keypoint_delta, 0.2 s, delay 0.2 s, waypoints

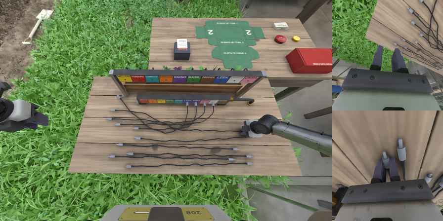R 479 726 145, 0 100 1, -3 1 -100, 12. L -450 405 114, 0 100 0, 94 0 34, 25. Base. Head 0 69. Camera 739, 0 93 36, 100 0 0

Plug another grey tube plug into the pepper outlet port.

R500480500500500488500500512 L500500500 B500500500 E500500
